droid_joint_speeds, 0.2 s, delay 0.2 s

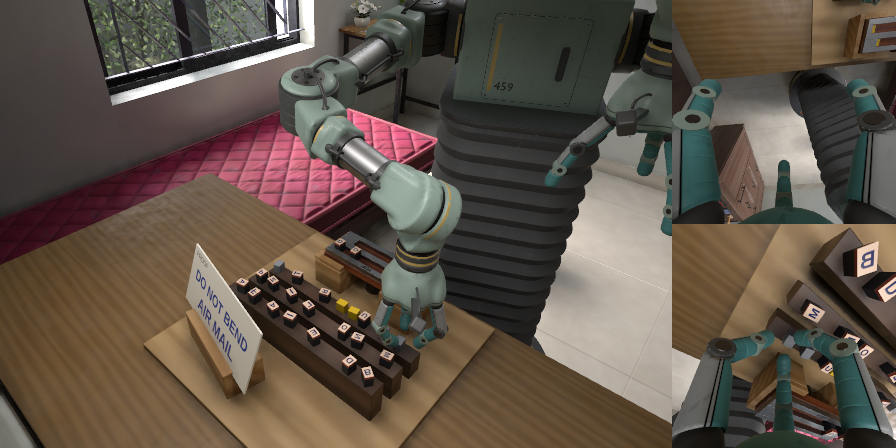R joints 82 25 -96 82 -126 96 -44, 556 -128 89, 0 0 -100, -29 -96 0, 27, tips 0 -21 147, 19 11 147, -19 10 146. L joints 115 29 -97 102 -103 111 -54, 462 111 344, 0 0 -100, 0 -100 0, 142, tips 0 82 147, 71 -41 147, -71 -41 147. Torso joints 404. Base. Camera 1075 -83 659, -78 -24 -58, -30 95 0

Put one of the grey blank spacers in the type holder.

[-0.03, -0.01, -0.01, -0.01, -0.01, -0.03, 0.01, 0.80, 0.000, 0.000, 0.000, 0.000, 0.000, 0.000, 0.000, 0.000, 0.000, 0.00, 0.00, 0.00, 0.00, 0.00, 0.00, 0.00, 0.00, 0.000, 0.000, 0.000, 0.000, 0.000, 0.000, 0.000, 0.000, 0.000, 0.000, 0.000, 0.000, 0.00]
